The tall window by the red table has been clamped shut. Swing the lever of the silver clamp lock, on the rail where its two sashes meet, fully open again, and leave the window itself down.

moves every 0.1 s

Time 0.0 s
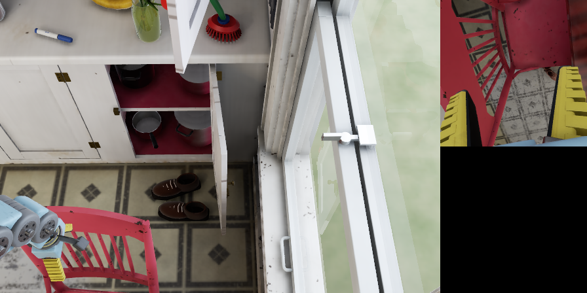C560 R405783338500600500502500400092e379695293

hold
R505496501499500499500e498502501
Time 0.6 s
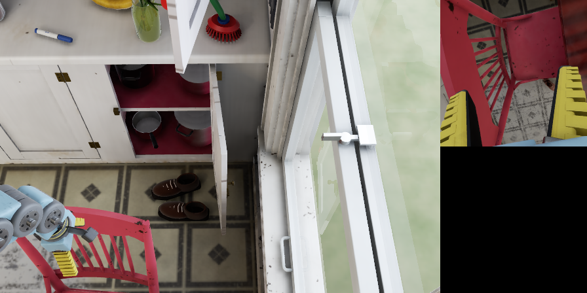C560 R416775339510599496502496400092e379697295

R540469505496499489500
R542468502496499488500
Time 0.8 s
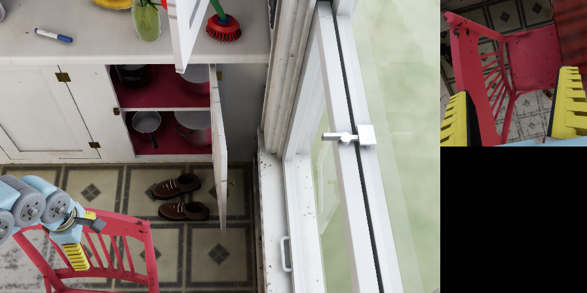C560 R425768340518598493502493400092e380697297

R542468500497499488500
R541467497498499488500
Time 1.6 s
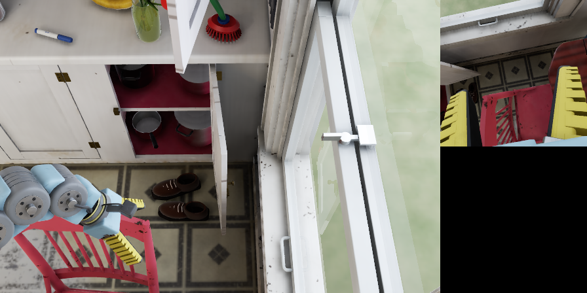C560 R460737334551586496505492400087e390698296

R538463486502497487464
R536463487502497487500
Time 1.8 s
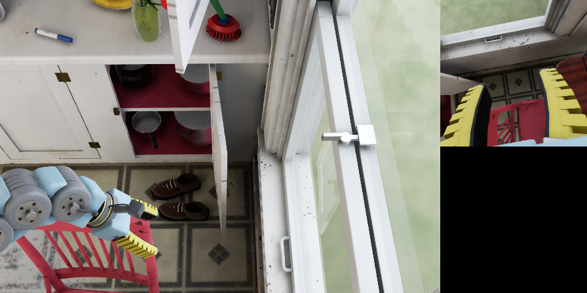C560 R467729331558581498506493400056e391694294

R538463485502498487475e510498492
R537463486503497487500e510498490
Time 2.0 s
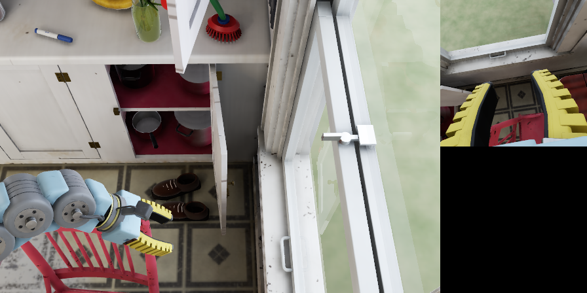C560 R476720328565576501508495400039e393693292

R537464485503497487472e513501489
R537463485502497487500e519505489
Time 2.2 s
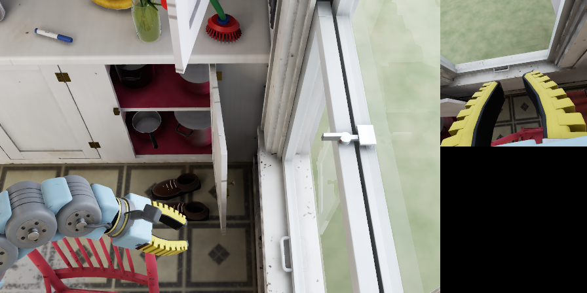C560 R483713325572569504509496401021e396693290

R537461486503497487472e527511490
R537462485503497487500e529511487
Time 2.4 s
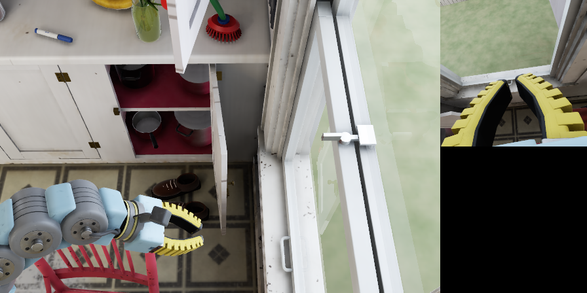C560 R491704322578562507511497401001e402694288

R537463485503497487500e529508486
R536463485503497487500e526504485
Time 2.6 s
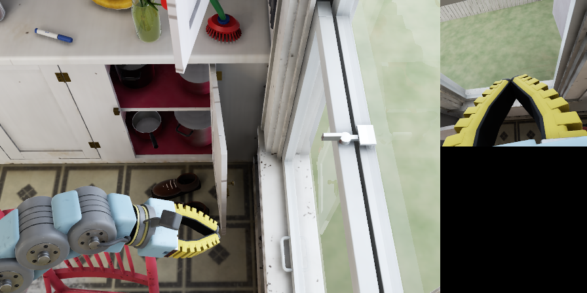C560 R499696318583555510513498401000e408695285

R536463484503496487500e523499484
R535462484503496487500e526500483
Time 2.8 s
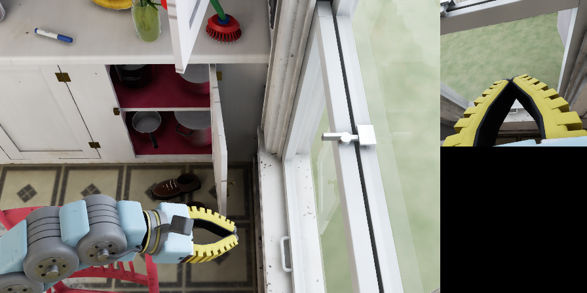C560 R507688315587547513516499401000e413694282

R536462483503497486500e528502484
R534466484503497488500e525498485
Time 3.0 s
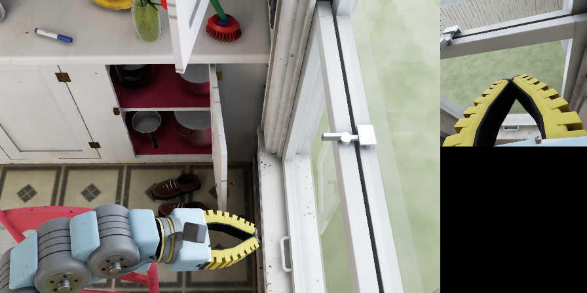C560 R514680311591538516518499402000e419694279

R529469487503496489500e520496485
R523475489503497491500e514495489
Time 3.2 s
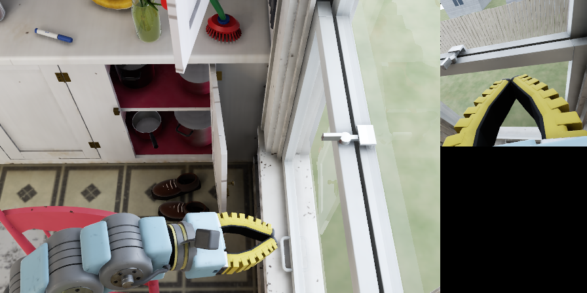C560 R520673308593531519520500402000e423692276

R517483492502498493500
R510491496
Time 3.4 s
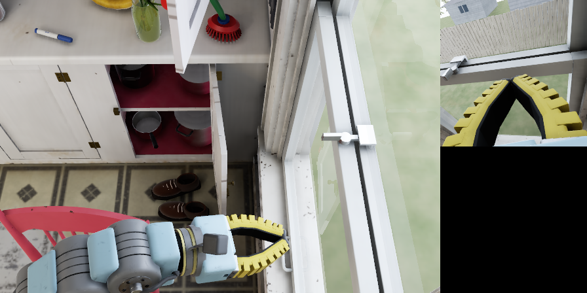C560 R523670307594527520521500402000e425691274

R504496498
hold
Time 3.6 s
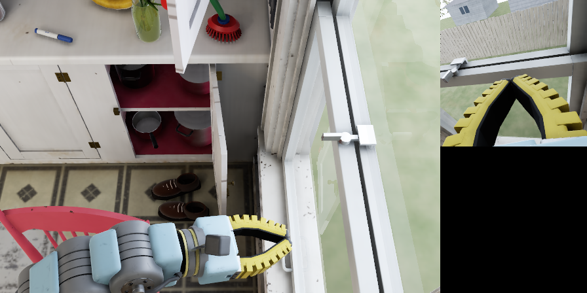C560 R524669307594527520521500402000e426691274

R500500499500500499500
R500500500
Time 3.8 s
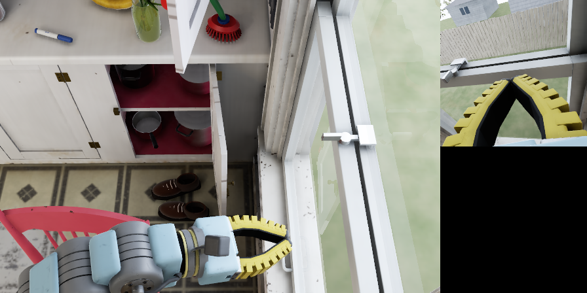C560 R524669307594526520521500402000e426691274

hold
B500504500
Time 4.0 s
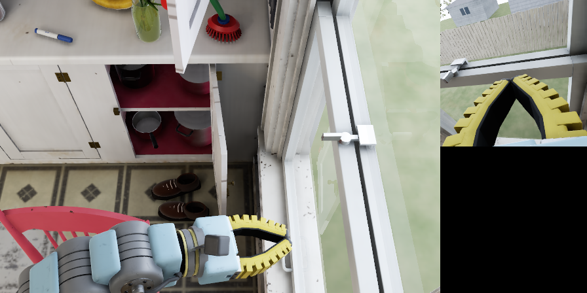C560 R524669307594526520521500402000e426691274

B500515500
B500529500
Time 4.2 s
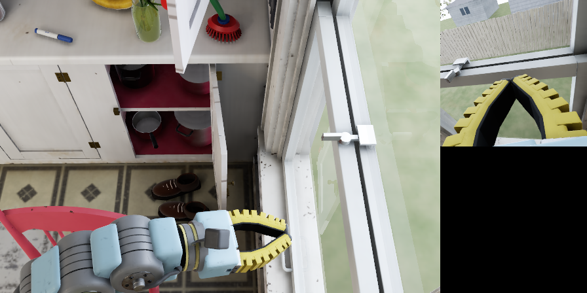C560 R524669311594526520521500402000e426691276

B501541500
B501551500
